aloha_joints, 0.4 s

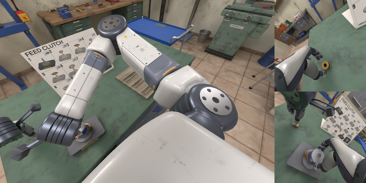R joints 98 14 -107 129 57 -96 128, 401 -8 101, 0 0 -100, 98 -19 0, 52, tips 15 11 124, 24 79 125, 6 78 125, -10 43 56, -22 42 51. L joints 100 34 -121 110 49 -69 107, 564 149 46, 0 0 -100, -96 -28 0, 46, tips 15 -16 124, 24 -77 126, 7 -77 125, -10 -40 66, -21 -39 60. Torso joints 703. Base. Camera 99 -57 549, 41 -47 -78, -75 -66 0
[1.748, 0.596, -2.117, 1.915, 0.858, -1.201, 1.860, 0.48, 0.015, -0.016, 0.124, 0.024, -0.077, 0.126, 0.007, -0.077, 0.125, -0.010, -0.040, 0.066, -0.021, -0.039, 0.060, 1.714, 0.253, -1.861, 2.257, 0.994, -1.678, 2.227, 0.54, 0.015, 0.011, 0.124, 0.024, 0.079, 0.125, 0.006, 0.078, 0.125, -0.010, 0.043, 0.056, -0.022, 0.042, 0.051, 0.703, 0.000, 0.000, 0.000]

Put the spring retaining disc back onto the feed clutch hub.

[1.695, 0.574, -2.147, 1.885, 0.797, -1.173, 1.905, 0.32, 0.015, -0.024, 0.124, 0.024, -0.069, 0.125, 0.007, -0.070, 0.125, -0.010, -0.040, 0.066, -0.021, -0.039, 0.060, 1.745, 0.265, -1.818, 2.265, 1.043, -1.692, 2.205, 0.75, 0.015, 0.003, 0.124, 0.024, 0.089, 0.126, 0.006, 0.090, 0.125, -0.010, 0.041, 0.059, -0.021, 0.039, 0.054, 0.703, 0.000, 0.000, 0.000]
